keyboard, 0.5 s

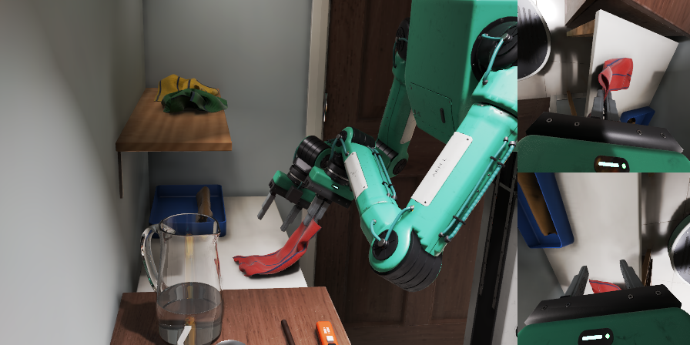R 50 555 1375, -49 87 -4, 87 49 10, 60. L 133 504 1245, -46 89 -4, -89 -46 -9, 3. Base. Camera 618, 1 30 96, 100 -2 0

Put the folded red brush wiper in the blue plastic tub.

R> d7 f1 w3 j1 L> a1 r5 l2
